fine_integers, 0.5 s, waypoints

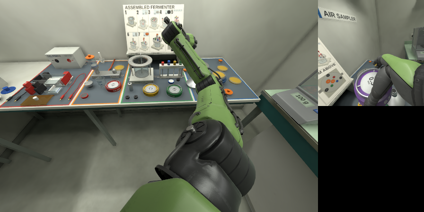R 451 -698 252, 48 -52 -71, -62 -77 14, 96, tips 8 -20 119, 21 116 118, 4 103 123, -14 99 121. Base. Camera 100 -61 517, 43 -50 -75, -76 -65 0
45125,-69804,25159,24769,-7932,9415,9600,760,-1950,11918,2078,11572,11780,353,10291,12341,-1411,9902,12070,0,0,0

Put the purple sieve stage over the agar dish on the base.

45160,-69687,25220,24765,-7920,9406,9600,453,-1034,12150,2074,11587,11773,410,9675,12373,-1290,8692,12140,-9593,663,-1453
